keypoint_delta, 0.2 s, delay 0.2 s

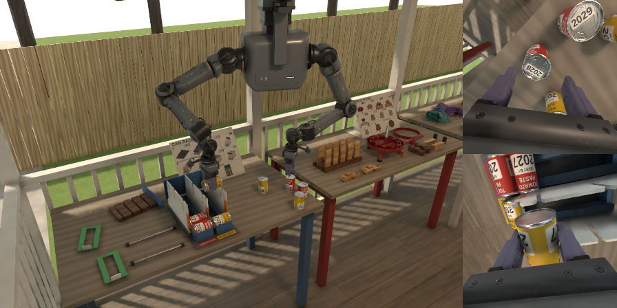R -130 849 1388, 0 100 0, -50 0 87, 53. L 292 942 1671, -2 100 -1, -41 -2 -91, 74. Base. Camera 1872, -2 44 90, 100 4 0

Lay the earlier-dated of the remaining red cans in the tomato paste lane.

R500499499495500510506500491 L504511503505501502505498502 B500500500
